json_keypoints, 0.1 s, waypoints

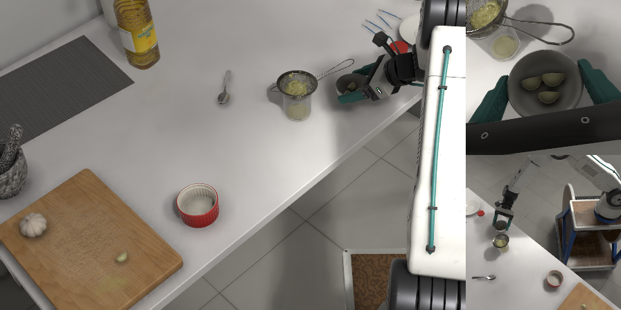R 297 -729 63, 72 -34 -61, -42 -91 1, 84. Camera 416 457 1151, 10 -66 -74, -99 -5 -9
{"arm": {"points": [211.3, -688.2, 136.4, 319.0, -681.7, 62.5, 275.4, -776.1, 63.9]}}

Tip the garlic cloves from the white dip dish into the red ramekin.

{"arm": {"points": [234.0, -613.9, 157.2, 337.9, -595.0, 83.3, 312.5, -685.5, 84.2]}}
